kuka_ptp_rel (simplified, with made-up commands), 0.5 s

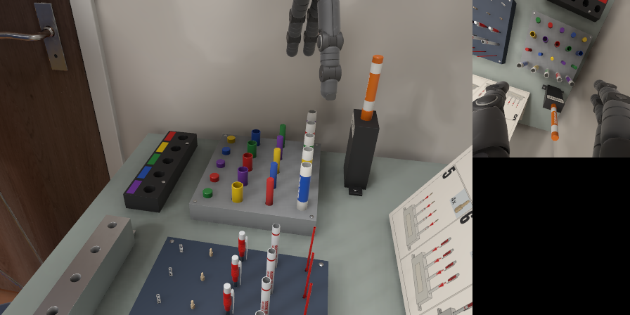R joints 126 15 -120 93 -69 33 75, 801 -16 209, 0 0 -100, 0 100 0, 152, tips 0 -92 177, 15 90 178, -15 90 178. Torso joints 585. Camera 633 -598 418, 6 83 -55, 100 -8 -1

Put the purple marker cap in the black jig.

PTP_REL {A1 0.30, A2 0.40, A3 -0.32, A4 1.39, A5 0.84, A6 -0.16, A7 -4.82}
GRIP(132.1)
SET_thumb({thumb_x 0.0, thumb_y 14.2, thumb_z -0.6})
SET_index({index_x 0.0, index_y -14.4, index_z -0.6})
SET_middle({middle_x 0.0, middle_y -14.4, middle_z -0.6})
